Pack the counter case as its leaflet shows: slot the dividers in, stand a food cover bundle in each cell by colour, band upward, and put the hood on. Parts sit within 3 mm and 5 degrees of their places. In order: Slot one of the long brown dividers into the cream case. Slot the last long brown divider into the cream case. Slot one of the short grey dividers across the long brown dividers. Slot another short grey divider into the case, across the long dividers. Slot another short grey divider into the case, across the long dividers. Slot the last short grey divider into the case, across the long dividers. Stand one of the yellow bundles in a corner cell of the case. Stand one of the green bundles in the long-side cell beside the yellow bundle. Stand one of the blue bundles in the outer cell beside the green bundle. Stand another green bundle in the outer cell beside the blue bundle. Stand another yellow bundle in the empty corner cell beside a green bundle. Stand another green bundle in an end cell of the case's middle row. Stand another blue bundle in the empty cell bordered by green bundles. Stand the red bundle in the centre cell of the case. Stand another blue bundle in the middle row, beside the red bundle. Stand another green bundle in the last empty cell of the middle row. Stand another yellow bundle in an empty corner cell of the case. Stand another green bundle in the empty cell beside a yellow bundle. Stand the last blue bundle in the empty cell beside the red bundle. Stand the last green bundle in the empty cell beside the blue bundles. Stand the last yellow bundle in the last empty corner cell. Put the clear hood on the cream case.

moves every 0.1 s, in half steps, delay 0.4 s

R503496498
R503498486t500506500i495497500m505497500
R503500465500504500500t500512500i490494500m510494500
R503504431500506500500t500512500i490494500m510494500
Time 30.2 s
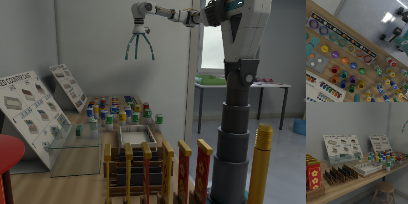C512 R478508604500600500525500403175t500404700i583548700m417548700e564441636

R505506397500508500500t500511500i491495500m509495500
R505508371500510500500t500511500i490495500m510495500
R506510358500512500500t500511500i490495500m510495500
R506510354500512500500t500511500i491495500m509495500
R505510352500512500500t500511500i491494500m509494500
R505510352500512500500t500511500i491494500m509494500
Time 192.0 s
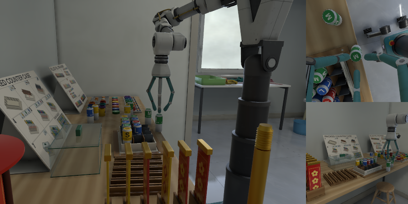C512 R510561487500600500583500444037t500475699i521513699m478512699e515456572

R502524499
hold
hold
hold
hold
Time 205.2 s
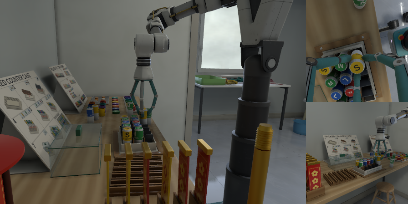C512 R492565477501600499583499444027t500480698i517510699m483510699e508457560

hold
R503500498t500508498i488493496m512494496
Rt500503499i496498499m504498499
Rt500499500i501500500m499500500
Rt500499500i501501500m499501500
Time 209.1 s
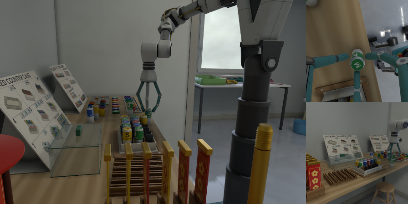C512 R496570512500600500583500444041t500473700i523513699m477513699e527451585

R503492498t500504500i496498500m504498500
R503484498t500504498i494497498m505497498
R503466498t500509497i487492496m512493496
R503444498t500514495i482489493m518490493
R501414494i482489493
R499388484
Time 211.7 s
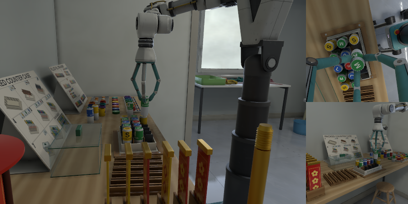C512 R494546467500600500583500444027t500481698i518510699m483510699e503449555

R503582501i485491494m514492495
R504572500
R503556498
R502534499
hold
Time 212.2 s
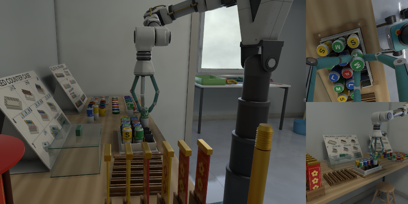C512 R493560467502600500583498444027t500481699i518510699m483510699e503456553

hold
hold
R503500498t500507498i489493496m510494496
Rt500502499i496498499m504498499e498494501
Rt500499500i501500500m499500500
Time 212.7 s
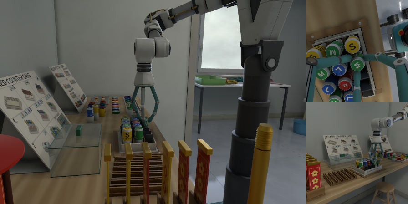C512 R493569467502600499583498444027t500481699i518510699m483510699e504461551

Rt500499500i501501500m499501500
R502494499t500499500i501501500m498501500
R502486499t500499500i501501500
R502468499t500499500
R502448499t500499500m499501500
R498418501t500498500i501500500m499501500
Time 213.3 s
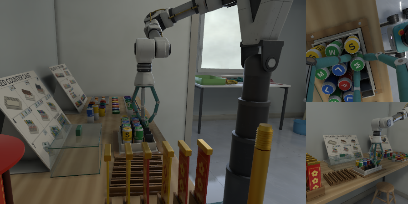C512 R494569467502600499583498444031t500479699i520511699m481511699e504461551

R492398505m499501500
R461412525t500498501
R429444545m499500501
R401476564i500501500
R386490571e511470531
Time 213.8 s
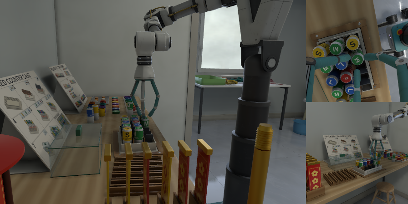C512 R493560467502600499583498444035t500477699i521512699m480512699e504458553

R383496573
R384496574501500502500
R385498573
R384498574
R383496573
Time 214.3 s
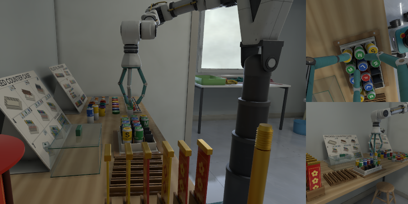C512 R477551477502600499583498444037t500475700i521513699m478512700e505450559

R383496573500500504500
R383496573e490494485
R385498573
R384500572
R391506570502500503500
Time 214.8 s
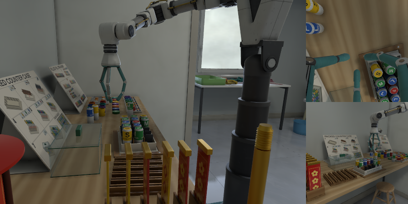C512 R454551492502600499583498444037t500475700i521513699m478512700e505447561

R411528557
R438548540
R468556520
R487548509
R498530501
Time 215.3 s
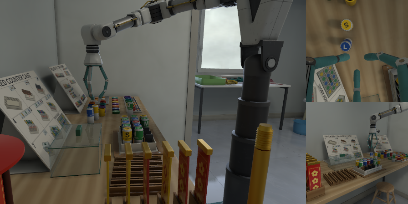C512 R430552507501600499583499444037t500475700i521513699m478512700e503447556

R503514501
hold
hold
hold
R504500500t500498500i502501501m498501500
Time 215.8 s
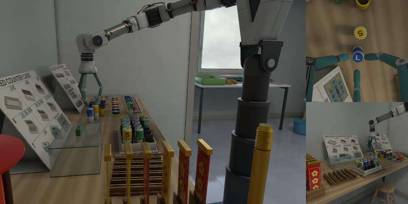C512 R424562511500600500583500444037t500475700i521513699m478512700e501453549

R505506504
R505518504i502501500
R504530502
R504536500e496520479
R503536498e498518478
hold
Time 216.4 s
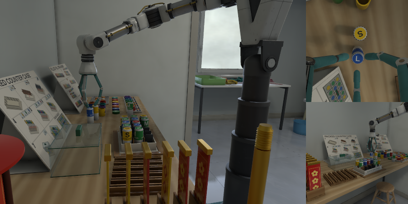C512 R424563511500600500583500444040t500473700i523513700m477513700e501453549

R503510498
hold
hold
hold
R503498498t500503500i498498500m503498500
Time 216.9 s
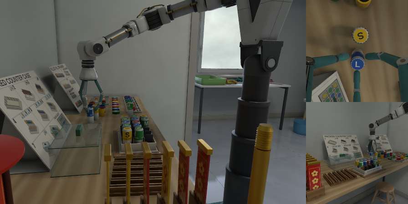C512 R424569511500600500583500444041t500473700i523514699m477513700e500456547

Rt500505500i496497500m505497500
Rt500505500m505497500
Rt500505500i496498500m505498500
R503492501t500501500i499500500m502499499
R503484501t500506498i492496498m509495497
R503466501t500511496i485491495m515491494
R503444498t500515495i481489493m519489493
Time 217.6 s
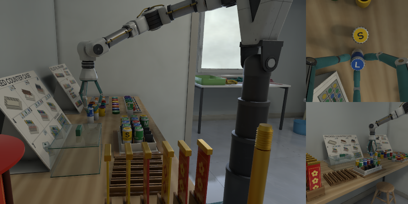C512 R424570511500600500583500444032t500478700i520511699m481511700e500456546

R507414496i481489493
R515390490t500513496
R536384475e507442545
R562394456e514448548
R587426435e514460541
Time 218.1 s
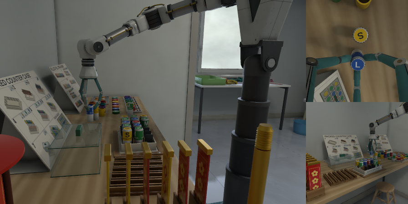C512 R424566511500600500583500444027t500481699i518511699m483510699e501455548

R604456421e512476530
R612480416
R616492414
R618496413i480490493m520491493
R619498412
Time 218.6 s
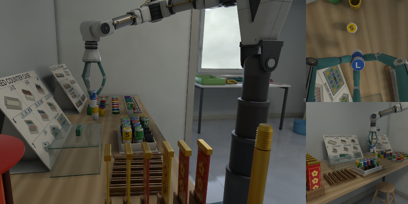C512 R431546506499600500583501444027t500482698i519510699m483509699e503444558

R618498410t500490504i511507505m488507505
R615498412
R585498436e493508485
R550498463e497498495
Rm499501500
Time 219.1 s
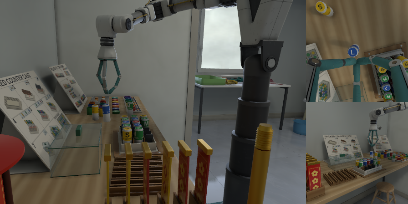C512 R453544489499600500583501444000t500492695i505502694m496502695e504443561

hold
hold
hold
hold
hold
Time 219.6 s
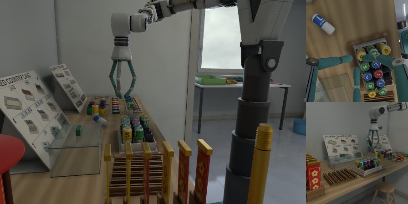C512 R468544478499600500583501444024t500482699i516509699m484509699e503444558

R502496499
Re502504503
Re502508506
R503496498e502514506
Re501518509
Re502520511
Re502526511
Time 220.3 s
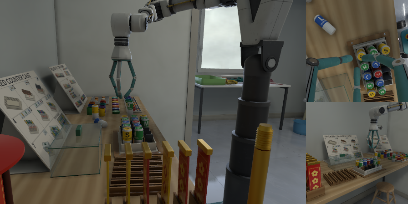C512 R468544478500600500583500444024t500482699i516509699m484509699e503444558

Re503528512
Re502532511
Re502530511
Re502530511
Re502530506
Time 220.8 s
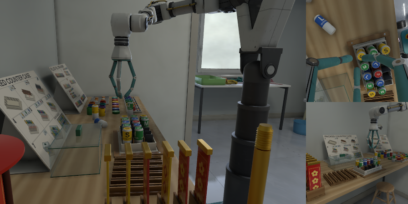C512 R469544478500600500583500444024t500482699i516509699m484509699e503448559

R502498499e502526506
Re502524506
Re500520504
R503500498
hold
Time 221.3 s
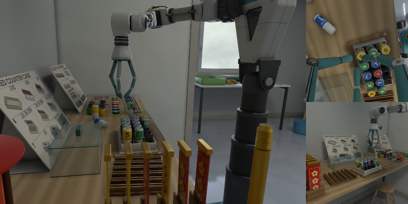C512 R469544478499600500583500444024t500482699i516509699m484509699e503454561

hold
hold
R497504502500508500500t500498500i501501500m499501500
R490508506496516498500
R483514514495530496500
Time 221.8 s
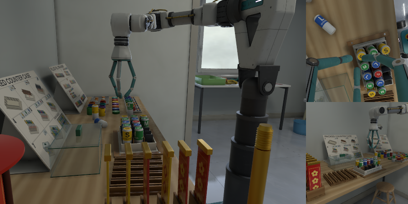C512 R469544478500600500583500444024t500482699i516509699m484509699e503457561

R476520518493540493500
R471524521494548490500
R466526522494550490500
R466526522494550490500
R467526523494550490500
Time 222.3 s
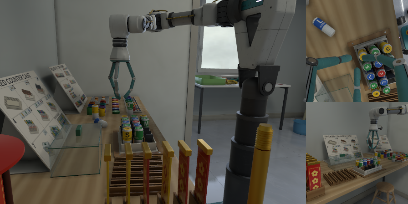C512 R467546479501600498577498436027t500480699i517510699m483510699e504458562

R467526523494552487500
R466526522494552487500e501510502
R466526522496552486500
R466526522497550488500
R467526523498550485500
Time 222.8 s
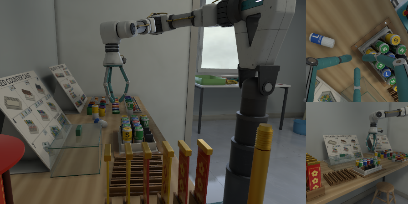C512 R460551483507599492551490414027t500480699i517510699m483510699e505461564

R467526523498550485500
R467526523499550484500
R466526522499550484500
R468528520501550483500
R466526522501550483500
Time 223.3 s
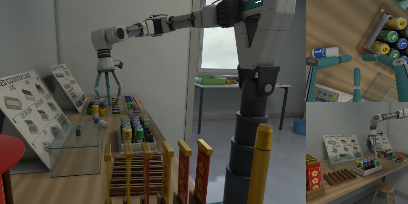C512 R454557487513598486516484403027t500480699i517510699m483510699e505463563

R467526523501550483500e488514477
R467526523500548481500
R467526523501548480500
R466526522501548480500
R466526522504548481500
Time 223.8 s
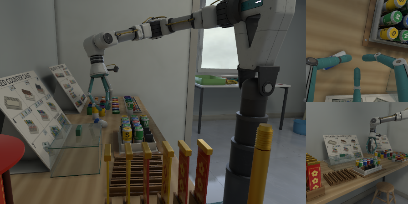C512 R447563491519596480480484403027t500480699i517510699m483510699e504467560

R468526520504548481500
R471524521504544481500
R474522519504540481500
R481516515505530485500
R487510509502522489500
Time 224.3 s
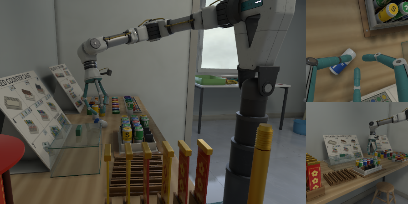C512 R440568496525593474448490415027t500480699i517510699m483510699e501470555

R495504503
hold
R503498501502502499500
hold
hold
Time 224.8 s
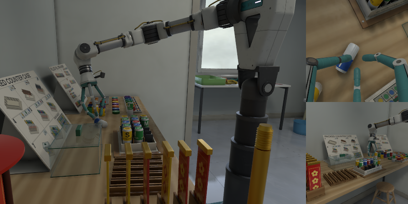C512 R435572499529591469429499430027t500480699i517510699m483510699e498474547

R503498498
hold
Rt500491501i495497500m505497500
hold
Rt500491501i495497500m505497500
Rt500492500i496498500m504497500
Rt500492500m503498500
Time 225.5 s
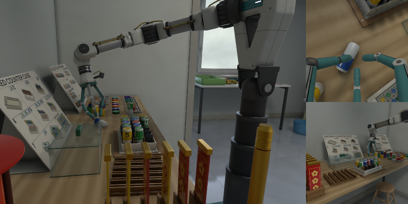C512 R435573499529591470428500431027t500480699i517510699m483510699e498475545

Rt500492500i498499500
Rt500492500
Rt500492500
Rt500493499
Rt500493499
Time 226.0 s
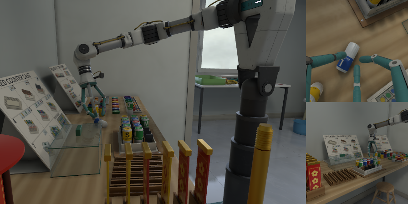C512 R435573499529591470428500431026t500465700i510506699m490506699e498475545

hold
hold
hold
R504512500
R503526501
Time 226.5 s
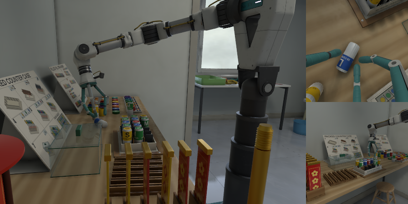C512 R435573499529591470428500431033t500453700i509506699m491505699e498475545

R504538500
R503540501e497522469
R504536500
R504530500
R504520500
hold
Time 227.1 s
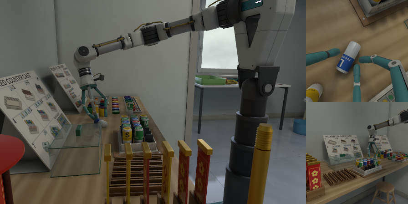C512 R435576499529591470428500431034t500451699i509506699m491505699e498477544

hold
hold
hold
hold
hold
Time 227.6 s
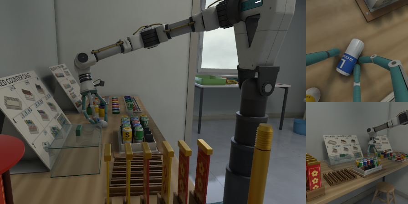C512 R435582500529591470428500431034t500451699i509506699m491505699e498480540

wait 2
Rt500508500i498499500m502499500
Rt500507501
Rt500507501
Rt500506501
Rt500507500
Rt500508500
Rt500508500i500499500
Rm500498500
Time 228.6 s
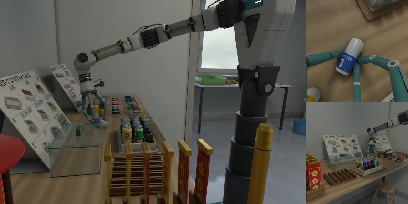C512 R435582499529591470428500431026t500459700i507505699m492504699e498480540

Ri500496500m500496500
Ri500495500m500494500
R505496497i500493499m501493499
Ri500493498m501492498
hold
R504496500
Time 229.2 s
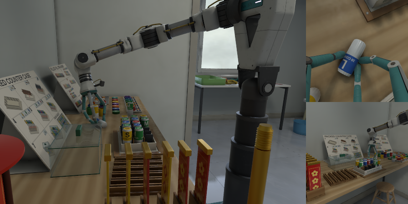C512 R435582500529591470428500431024t500464701i508506700m492506700e498480540

R504486500
R504466500
R504440500500500504500
R507418500501498509500
R510420501503494519500e519446578
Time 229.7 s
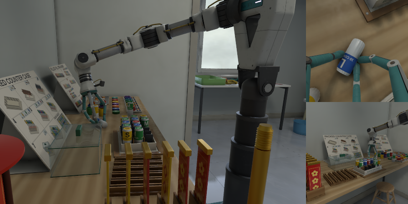C512 R435582499529591470428500431023t500462701i508503699m493503699e498479541

R515440502505490530500
R522466500508488538500
R526484500508486542500
R526490500510486546500
R525492498510484546500
